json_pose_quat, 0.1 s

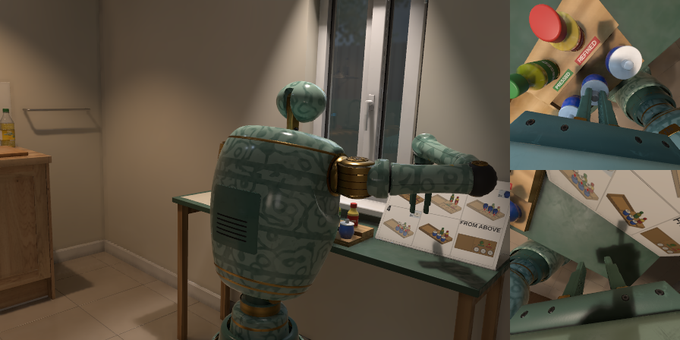R 468 -278 948, -1 0 -100, 70 -71 -1, 35. L 428 38 867, 1 0 -100, -87 -49 -1, 13. Base. Camera -964 -848 1314, 72 67 -17, 68 -73 3
{"right": {"position": [0.468, -0.278, 0.948], "rotation": [0.001, -0.926, -0.378, 0.004], "gripper": 0.035}, "left": {"position": [0.428, 0.038, 0.867], "rotation": [0.001, -0.865, 0.503, -0.005], "gripper": 0.013}, "base": [0.000, 0.000, 0.000]}

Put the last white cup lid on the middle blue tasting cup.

{"right": {"position": [0.469, -0.275, 0.948], "rotation": [0.001, -0.924, -0.382, 0.005]}, "left": {"position": [0.428, 0.039, 0.866], "rotation": [0.000, -0.865, 0.503, -0.004], "gripper": 0.008}}
